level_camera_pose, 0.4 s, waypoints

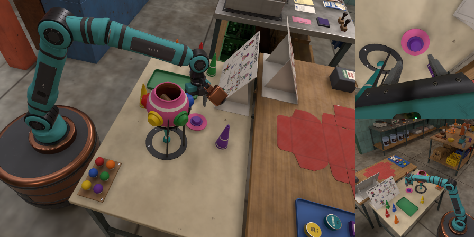R 137 803 749, 8 97 -23, 93 1 36, 67. Base. Camera 928, 4 77 64, 100 -6 0
R534701437508597477593501536067 B500500500

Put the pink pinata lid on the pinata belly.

R536709438509597476594500533067
